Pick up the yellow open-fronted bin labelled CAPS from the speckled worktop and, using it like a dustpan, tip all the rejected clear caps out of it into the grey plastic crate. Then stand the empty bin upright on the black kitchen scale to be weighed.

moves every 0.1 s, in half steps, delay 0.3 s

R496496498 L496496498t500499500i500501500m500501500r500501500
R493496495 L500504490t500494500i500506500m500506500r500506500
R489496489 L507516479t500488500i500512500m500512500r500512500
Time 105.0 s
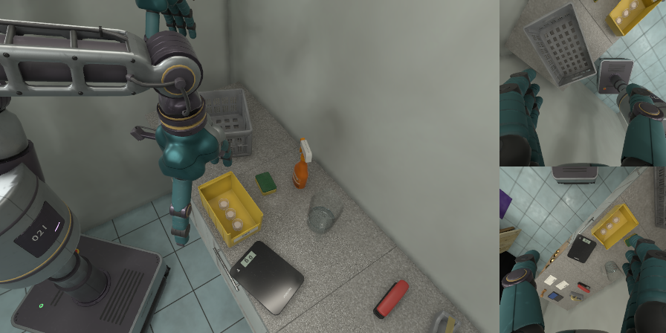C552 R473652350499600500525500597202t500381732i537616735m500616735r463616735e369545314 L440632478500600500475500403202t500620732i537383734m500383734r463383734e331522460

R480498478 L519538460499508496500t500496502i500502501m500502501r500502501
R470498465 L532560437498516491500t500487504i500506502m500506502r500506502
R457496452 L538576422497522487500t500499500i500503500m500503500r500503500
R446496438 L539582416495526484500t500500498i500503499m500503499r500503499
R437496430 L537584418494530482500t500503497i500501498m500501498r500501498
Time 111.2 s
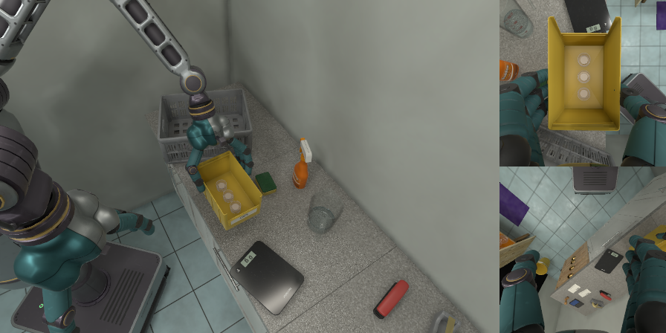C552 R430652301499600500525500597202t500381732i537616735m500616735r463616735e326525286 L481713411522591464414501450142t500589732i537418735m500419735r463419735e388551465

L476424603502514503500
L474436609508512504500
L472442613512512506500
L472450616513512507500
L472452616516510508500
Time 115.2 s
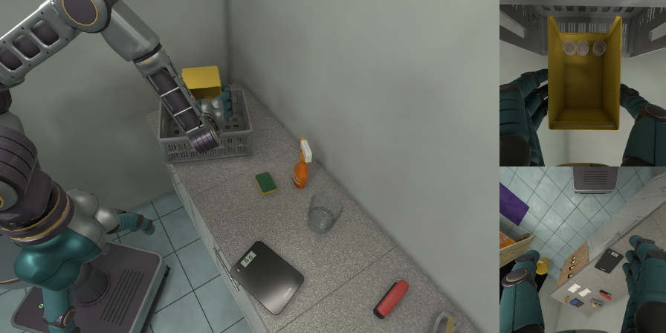C552 R430652301499600500525500597202t500381732i537616735m500616735r463616735e326525287 L461697490489528595401501488142t500589732i537418735m500419735r463419735e417574422

L499506470534502504500e520604421
L498504481524502504500e508578425
L499500486515502503500e501554443
L498496494508502501500e500532467
hold
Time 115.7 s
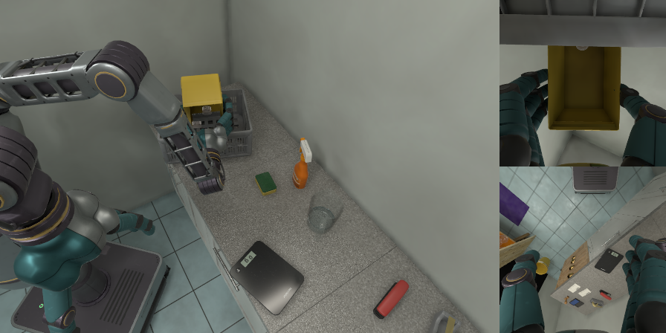C552 R430652301499600500525500597202t500381732i537616735m500616735r463616735e326525286 L462699480488490599401501488142t500589732i537418735m500419735r463419735e427604400

hold
L497496500501502502500
hold
hold
hold
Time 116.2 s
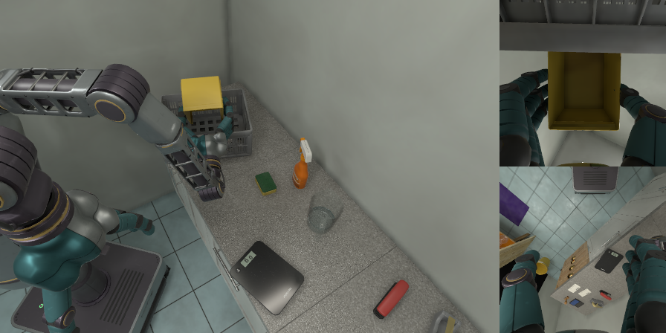C552 R430652301499600500525500597202t500381732i537616735m500616735r463616735e326525286 L462699478489483598401500489142t500589732i537418735m500419735r463419735e427610392

hold
hold
hold
hold
hold
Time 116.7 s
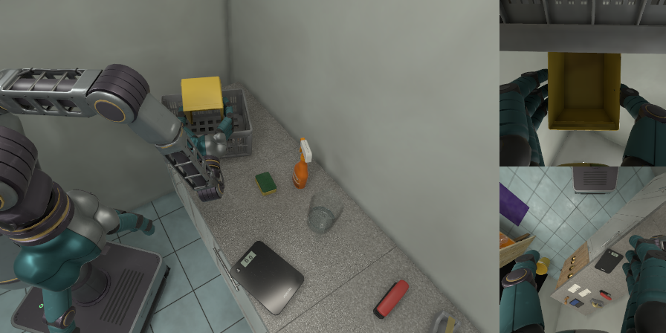C552 R430652301499600500525500597202t500381732i537616735m500616735r463616735e326525287 L462699478490483598401500489142t500589732i537418735m500419735r463419735e427610392

hold
hold
hold
hold
hold
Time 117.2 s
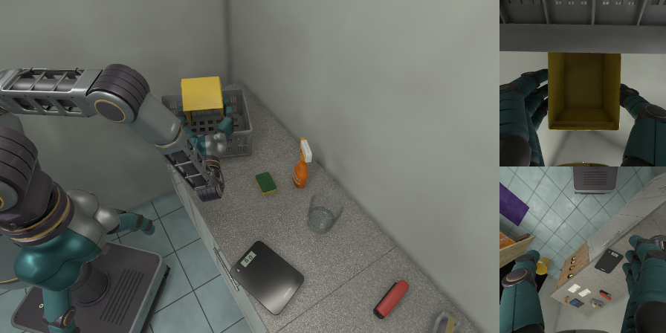C552 R430652301499600500525500597202t500381732i537616735m500616735r463616735e326525287 L462699478489483598401500489142t500589732i537418735m500419735r463419735e427610392

hold
L497476500499498498500
L498454497493498498500
L501422489479500496500e466390483
L502400480466500496500e439346464
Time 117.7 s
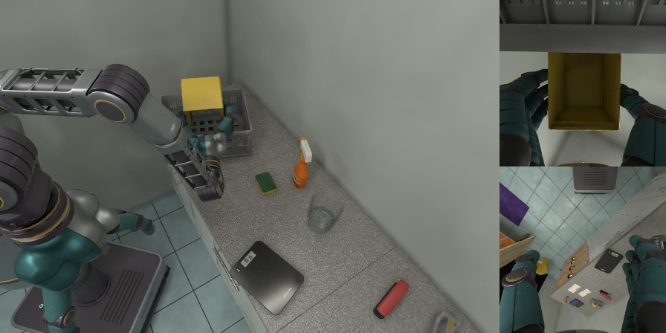C552 R430652301499600500525500597202t500381732i537616735m500616735r463616735e326525287 L462699478489483598401500489142t500589732i537418735m500419735r463419735e427610392

L508388465457498493500e418330463
L513396455451496493500e408342480
L523414442450494491500e420368517
L529432434451492493500e439398548
L536454426453490491500
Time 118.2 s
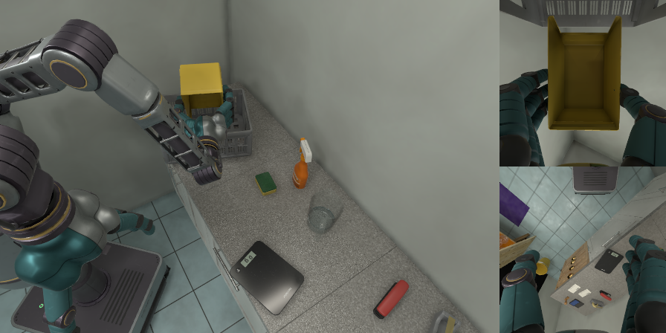C552 R430652301499600500525501597202t500381732i537616735m500616735r463616735e326525287 L463681475490506599401500490142t500589732i537418735m500419735r463419735e415578387

L538472419454490490500
L542488411456488489500
L543498405457488491500
L542508404457486488500
L540516405457486488500
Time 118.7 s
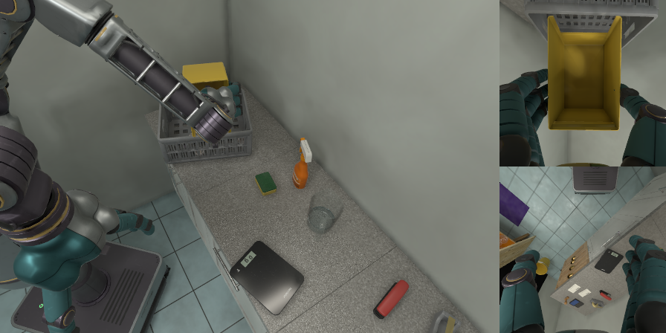C552 R430652301499600500525500597202t500381732i537616735m500616735r463616735e326525286 L471668455486552584401500484142t500589732i537418735m500419735r463419735e398551399

L541522407456486486500
L541526407456486483500
L540528408458484482500
L540528408457486481500
L540530408456486479500
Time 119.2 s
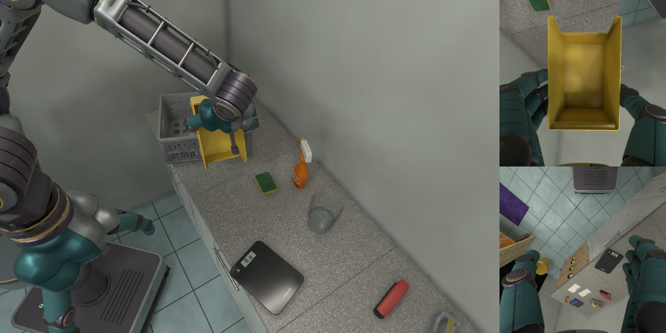C552 R430652301499600500525500597202t500381732i537616735m500616735r463616735e326525286 L482672429483581555404499471142t500589732i537418735m500419735r463419735e399551407

L538532406456486479500
L537534408457486478500
L538534406457484478500
L537534405457484475500
L539536404459484474500
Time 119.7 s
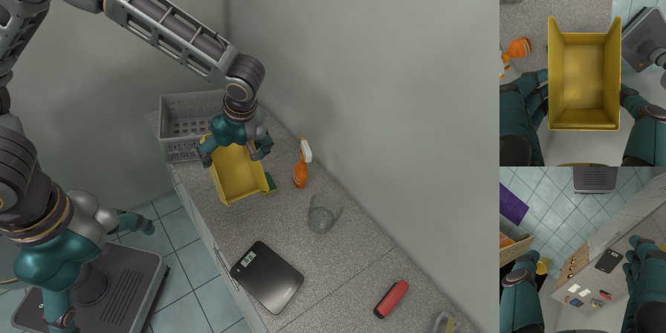C552 R430652301499600500525500597202t500381732i537616735m500616735r463616735e326525286 L493682403491598519409500458142t500589732i537418735m500419735r463419735e401552414

L538538399463484476500
L540542395464484477500
L540546392470482478500
L541550394474480480500
L539556388482480484500
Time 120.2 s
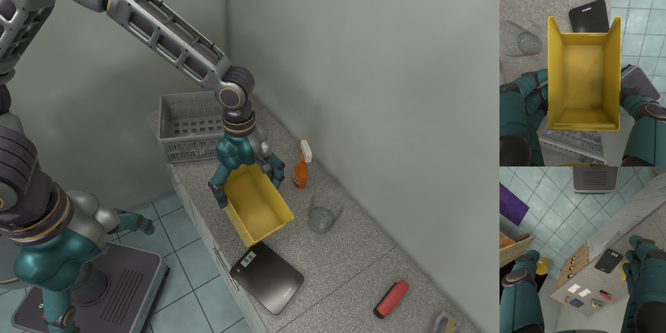C552 R430652301499600500525500597202t500381732i537616735m500616735r463616735e326525286 L505693377510598486416501445142t500589732i537418735m500419735r463419735e402553421

L540562392489480489500
L537570398494482492500
L533576413495486494500
L523580436496490495500
R497496502 L515576460
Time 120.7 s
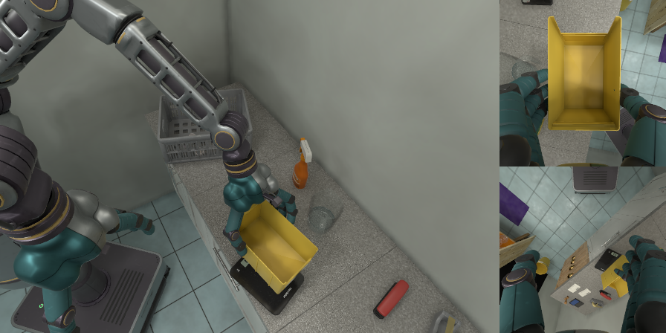C552 R430652301499600500525500597202t500381732i537616735m500616735r463616735e326525287 L516708348527592472427500431142t500589732i537418735m500419735r463419735e409562411

L506566482
L500554497
L497536502
L497520502
L497506500
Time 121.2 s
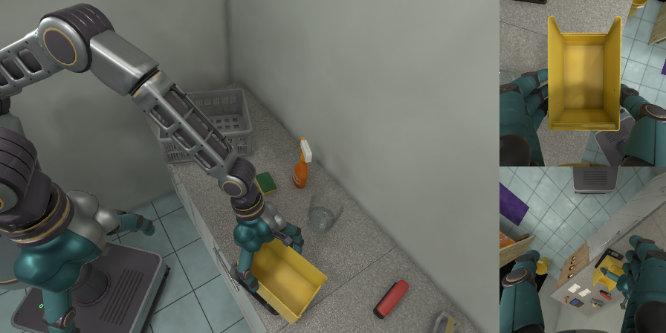C552 R430652300499600500525500597202t500381732i537616735m500616735r463616735e326525287 L522728333530592473432500426142t500589732i537418735m500419735r463419735e417579395

hold
hold
R496496501
hold
hold
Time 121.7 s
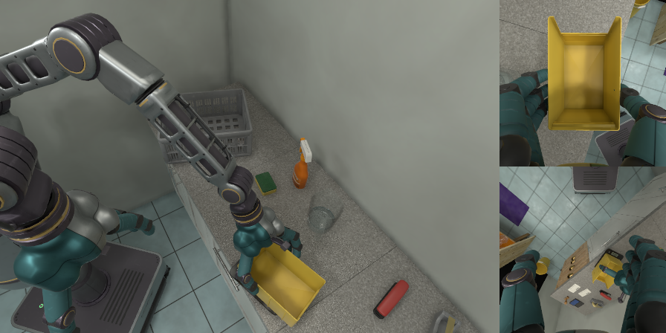C552 R430652301499600500525500597202t500381732i537616735m500616735r463616735e326525287 L522735333531591472433500426142t500589732i537418735m500419735r463419735e418582395

L497496502499500498500
L498496504
L498494504
hold
hold
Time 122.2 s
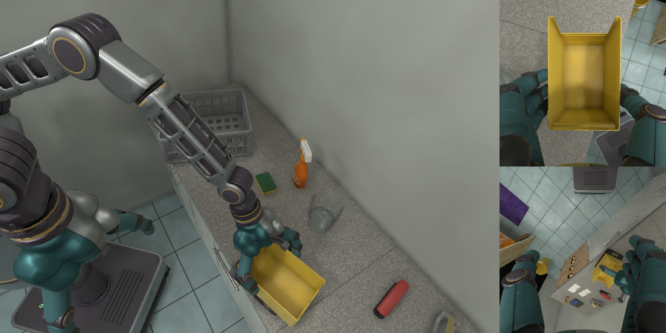C552 R430652300499600500525500597202t500381732i537616735m500616735r463616735e326525287 L522735333531591472433500426142t500589732i537418735m500419735r463419735e418582396

L497498500t500483501i500510500m500510500r500510500
L497500500t500499500i500500501m500500501r500500501
Lt500501500i500499500m500499500r500499500
R498498501 L497496502t500501500i500498500m500498500r500498500
L497488502t500502500i500498500m500499500r500499500
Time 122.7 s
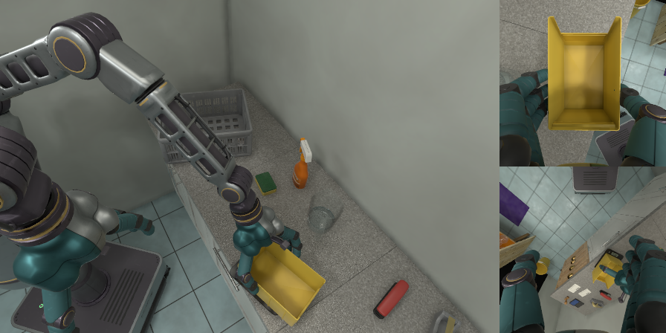C552 R430652300499600500525500597202t500381732i537616735m500616735r463616735e326525287 L523735333531591472433500426143t500590732i537418735m500419735r463419735e418582396

L497472502t500502500i500498500m500498500r500498500
L498448501t500507500i500492500m500491500r500490500
L496428501t500515500i500487500m500486500r500486500
L496408501t500512501i500483500m500482500r500482500
L494398502t500514501i500482500m500482500r500484500
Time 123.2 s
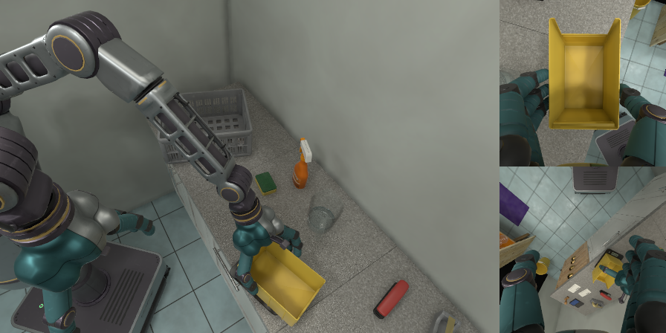C552 R430652300499600500525500597202t500381732i537616735m500616735r463616735e326525287 L523733333532590472433501426148t500593731i537415735m500416735r463416735e418580396

L485392507t500512501i500484500m500484500r500487500e471450515
L470396511t500509500r500490500
L458404518
L449416519i500499500r500497500
L455440517
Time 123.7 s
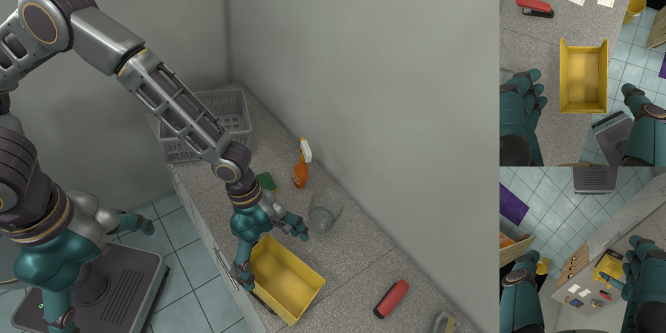C552 R430652300499600500525500597202t500381732i537616735m500616735r463616735e326525287 L521710333532590471433501426191t500610732i537391735m500391735r463393735e410566399

L469462512
L487482505
hold
L498500501
hold
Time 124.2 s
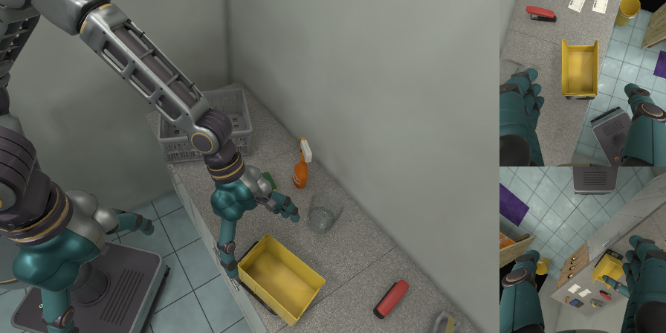C552 R430652301499600500525500597202t500381732i537616735m500616735r463616735e326525287 L511691338533590471433501426200t500615732i537387735m500387735r463387735e398551405

hold
hold
L496494501
hold
hold
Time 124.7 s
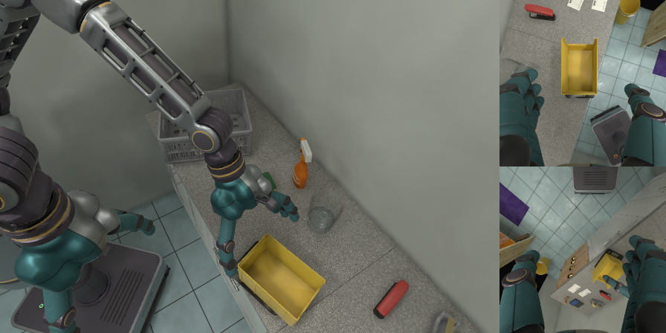C552 R430652301499600500525500597202t500381732i537616735m500616735r463616735e326525287 L511691338532591472433500426201t500616732i537387735m500387735r463387735e398551405

hold
hold
hold
hold
hold
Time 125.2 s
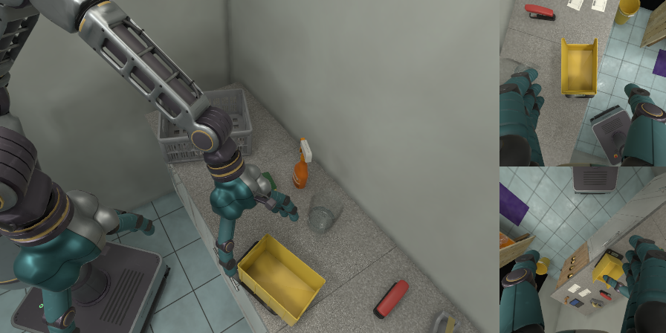C552 R430652300499600500525500597202t500381732i537616735m500616735r463616735e326525287 L511691338532591472433500426201t500616732i537387735m500387735r463387735e398550405

hold
hold
hold
hold
hold
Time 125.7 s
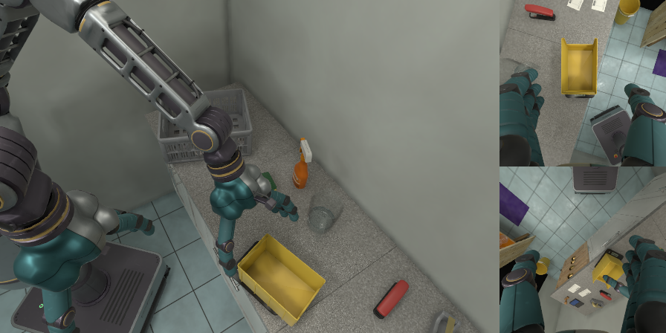C552 R430652301499600500525500597202t500381732i537616735m500616735r463616735e326525287 L511691338531591472433500426201t500616732i537387735m500387735r463387735e398550405

done
